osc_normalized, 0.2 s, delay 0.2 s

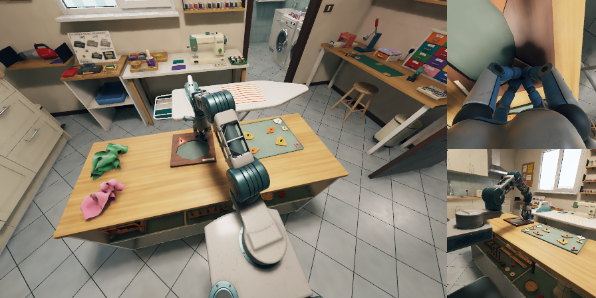R 691 131 49, 1 -1 -100, 43 -90 1, 7, tips 0 -13 156, 14 0 157, 0 12 157, -12 0 157. Base. Camera 14 147 751, 61 -13 -78, -21 -98 0

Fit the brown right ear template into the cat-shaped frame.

[0.016, -0.008, -0.020, 0.000, 0.000, 0.000, 1.00, 0.000, 0.000, 0.000, 0.000, 0.000, 0.000, 0.000, 0.000, 0.000, 0.000, 0.000, 0.000, 0.000, 0.000, 0.000]
